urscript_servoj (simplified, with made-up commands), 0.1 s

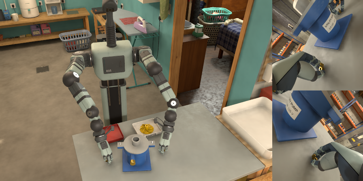R joints 100 13 41 67 20 5 -41, 672 -107 13, 7 2 -100, 96 26 7, 6, tips 13 31 104, 20 48 105, 5 51 105, -8 36 47. L joints 103 -2 -24 61 -39 2 -9, 666 193 13, 6 -4 -100, -87 49 -7, 6, tips 13 -29 104, 20 -48 105, 5 -47 105, -9 -36 47. Torso joints 739. Base. Camera 1525 -114 1043, -81 15 -57, 19 98 -1
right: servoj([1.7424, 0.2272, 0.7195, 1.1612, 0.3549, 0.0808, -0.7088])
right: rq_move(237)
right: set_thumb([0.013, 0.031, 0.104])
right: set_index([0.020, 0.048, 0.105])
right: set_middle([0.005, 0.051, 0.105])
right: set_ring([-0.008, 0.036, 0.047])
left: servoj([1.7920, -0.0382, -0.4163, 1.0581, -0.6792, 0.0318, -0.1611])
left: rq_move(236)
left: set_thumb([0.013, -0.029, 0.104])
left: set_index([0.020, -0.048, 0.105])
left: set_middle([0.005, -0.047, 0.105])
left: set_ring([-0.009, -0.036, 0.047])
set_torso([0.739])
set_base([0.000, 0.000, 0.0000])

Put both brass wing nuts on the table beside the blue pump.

right: servoj([1.7459, 0.2274, 0.7198, 1.1642, 0.3575, 0.0808, -0.7077])
right: rq_move(255)
right: set_thumb([0.013, 0.033, 0.104])
right: set_index([0.020, 0.047, 0.105])
right: set_middle([0.005, 0.049, 0.105])
left: servoj([1.7914, -0.0380, -0.4162, 1.0569, -0.6792, 0.0314, -0.1609])
left: rq_move(255)
left: set_thumb([0.013, -0.032, 0.103])
left: set_index([0.020, -0.047, 0.104])
left: set_middle([0.005, -0.046, 0.104])
left: set_ring([-0.008, -0.036, 0.047])
